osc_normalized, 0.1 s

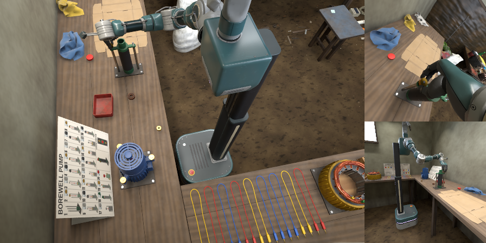R 466 -455 1032, 0 1 -100, -4 -100 -1, 16, tips 16 31 124, 24 62 126, 6 62 125, -10 43 56, -22 42 51. Base. Camera 344 518 2036, -13 -41 -90, -97 23 3

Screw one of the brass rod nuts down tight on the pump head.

[0.010, -0.019, 0.001, 0.000, 0.000, 0.000, 0.85, -0.004, -0.052, 0.013, 0.006, 0.033, 0.009, 0.000, 0.027, 0.009, 0.000, 0.000, 0.000, 0.000, 0.000, 0.000, 0.001, 0.001, 0.002]
